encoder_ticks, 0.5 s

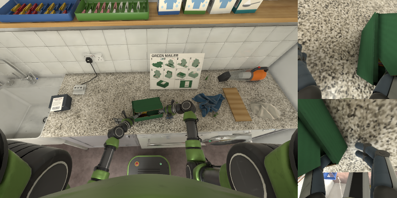R joints 3 -6 97 54 -81 95, 452 -117 37, 8 25 -97, -21 -94 -26, 39, tips 0 -29 145, 12 27 146, -12 27 146. L joints -9 -26 105 48 -30 70, 450 155 36, 68 15 -72, 30 -95 8, 126, tips 0 103 126, 12 -102 129, -12 -100 130. Torso joints 816. Base. Head 0 60. Camera 98 0 895, 50 0 -87, 0 -100 0
2083,1976,3146,2668,1125,3123,39,0,-29,145,12,27,146,-12,27,146,1942,1753,3240,2597,1704,2842,126,0,103,126,12,-102,129,-12,-100,130,816,0,0,2048,2047,2730

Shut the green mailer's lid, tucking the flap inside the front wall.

2083,1976,3146,2668,1125,3123,39,0,-29,145,12,27,146,-12,28,146,1947,1755,3235,2604,1703,2833,126,0,103,126,12,-102,129,-12,-102,128,816,0,0,2048,2047,2730
